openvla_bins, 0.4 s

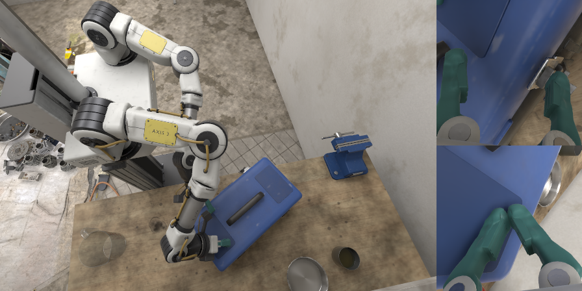R 24 324 681, 75 24 62, 66 -32 -68, 0. L -49 216 742, 32 88 35, -58 -11 81, 71. Camera 949, -4 -39 -92

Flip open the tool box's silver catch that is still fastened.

128 128 128 128 128 128 0 124 124 132 128 128 128 255
